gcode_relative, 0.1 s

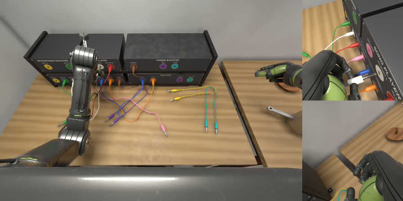R 464 -429 261, 54 52 -67, 56 -81 -18, 14, tips 17 27 106, 17 68 108, 6 44 74, -10 40 66, -22 39 59. L 527 259 160, 44 -29 -85, 3 -94 34, 2, tips 18 -33 107, 19 -55 108, 6 -45 62, -10 -44 56, -22 -42 50. Base. Head 0 58. Camera 91 -2 640, 52 0 -85, 0 -100 0

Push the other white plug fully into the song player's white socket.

T1 G91 G1 X0.0 Y0.0 Z0.0 A0.0 B0.0 C0.0 S14.3
T2 G91 G1 X0.0 Y0.0 Z0.0 A0.0 B0.0 C0.0 S0.3
